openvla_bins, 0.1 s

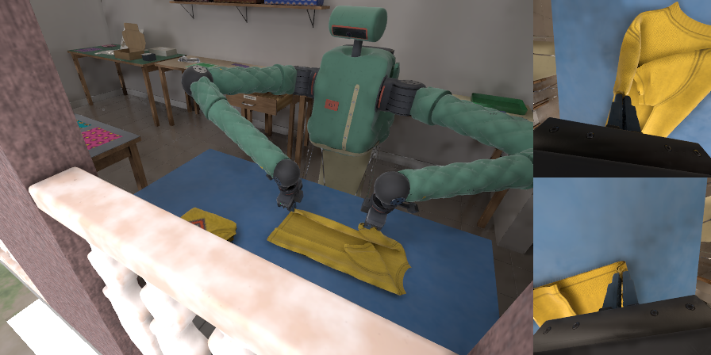R 97 112 1043, 17 61 78, 48 -74 47, 5. L 329 150 895, 0 59 81, -42 74 -53, 2. Base. Camera 725, 1 -83 -56

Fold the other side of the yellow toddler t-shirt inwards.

126 131 126 132 129 126 14 124 136 124 132 123 120 0 128 128 128
